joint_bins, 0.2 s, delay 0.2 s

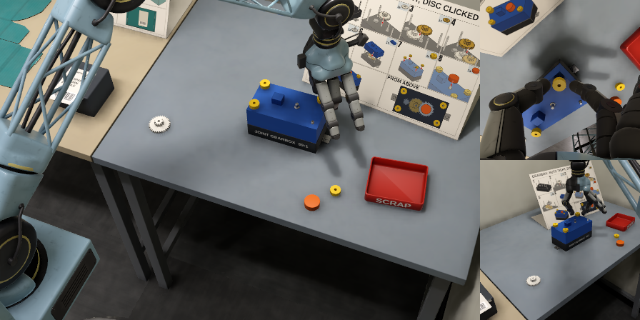R joints 11 50 -31 80 28 57 88, 748 -384 120, 0 1 -100, -72 -70 0, 32, tips 0 -29 175, 30 125 157, 0 27 178, -30 125 157. Torso joints 485. Base. Camera -259 -683 1291, 52 28 -80, 39 -92 -6

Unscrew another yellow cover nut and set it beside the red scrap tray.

119 133 113 128 140 133 191 54 128 128 128 128 128 128 128 128 128 128 128 128 128 128 128 128
